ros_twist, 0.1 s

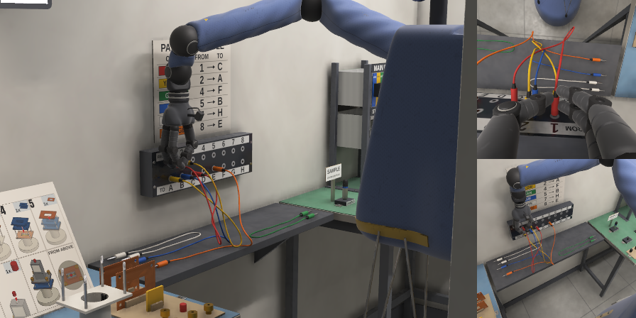R 810 33 1073, -1 0 -100, 0 100 0, 5, tips 0 -16 175, 15 9 177, -15 13 178. Base. Camera -635 1636 1481, 60 -78 -18, -79 -61 0

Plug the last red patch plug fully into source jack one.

twist: {linear: {x: 0.026, y: 0.003, z: 0.000}, angular: {x: 0.00, y: 0.00, z: 0.00}}
gripper: {position: 0.000}
thumb: {thumb_x: 0.000, thumb_y: 0.000, thumb_z: 0.000}
index: {index_x: 0.000, index_y: 0.000, index_z: 0.000}
middle: {middle_x: 0.000, middle_y: 0.000, middle_z: 0.000}
cmd_vel: {linear: {x: 0.000, y: 0.000}, angular: {z: 0.00}}
